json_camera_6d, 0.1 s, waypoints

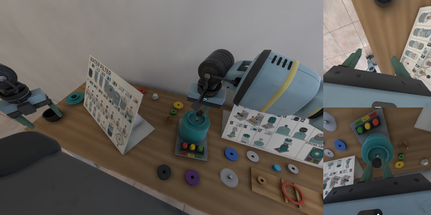R 151 16 499, 4 59 81, -93 -26 24, 25. L -465 48 505, 0 67 74, 79 -46 41, 85. Base. Head 22 48. Camera 556, 0 -67 -74
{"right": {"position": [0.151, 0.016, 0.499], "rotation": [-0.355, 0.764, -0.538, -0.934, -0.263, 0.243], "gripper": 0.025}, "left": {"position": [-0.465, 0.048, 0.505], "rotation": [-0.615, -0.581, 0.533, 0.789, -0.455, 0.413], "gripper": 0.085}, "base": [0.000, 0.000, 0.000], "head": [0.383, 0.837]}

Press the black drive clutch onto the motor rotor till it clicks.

{"right": {"position": [0.150, 0.029, 0.518], "rotation": [-0.368, 0.758, -0.538, -0.929, -0.272, 0.252], "gripper": 0.000}, "left": {"position": [-0.464, 0.048, 0.505], "rotation": [-0.614, -0.581, 0.533, 0.789, -0.455, 0.413], "gripper": 0.085}, "base": [0.000, 0.000, 0.001], "head": [0.380, 0.836]}
